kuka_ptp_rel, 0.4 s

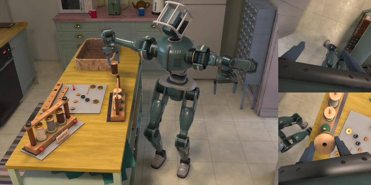R joints 135 80 -101 116 -62 101 -17, 348 -324 290, 13 22 -97, 86 -50 0, 57. L joints 114 97 -87 120 -79 115 -126, 289 441 219, 0 1 -100, 48 -87 -1, 110. Torso joints 410. Base. Camera 1911 735 1179, -75 -41 -52, -47 88 -3

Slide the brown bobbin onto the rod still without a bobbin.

R: PTP_REL {A1 -0.79, A2 -1.88, A3 0.03, A4 0.03, A5 0.11, A6 -1.53, A7 1.35}
R: GRIP(38.9)
L: PTP_REL {A1 -0.05, A2 -0.01, A3 -0.06, A4 -0.11, A5 -0.06, A6 -0.07, A7 -0.11}
